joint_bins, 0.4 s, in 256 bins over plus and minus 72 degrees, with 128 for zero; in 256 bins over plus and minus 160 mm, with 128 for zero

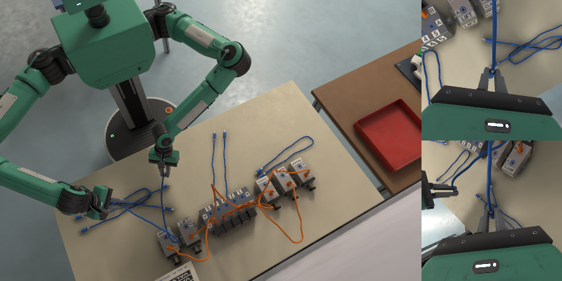R joints 94 54 -97 95 -66 62 -6, 637 -227 206, 9 51 -85, 68 -66 -32, 13. L joints 106 17 -118 105 -102 49 56, 584 -28 141, 32 -24 -92, -61 -79 -1, 13. Torso joints 653. Base. Camera 1057 -62 1389, -37 19 -91, 47 88 -1

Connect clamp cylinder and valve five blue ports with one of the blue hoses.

124 125 116 141 69 84 178 1 117 153 129 138 65 118 162 1 128 128 128 128
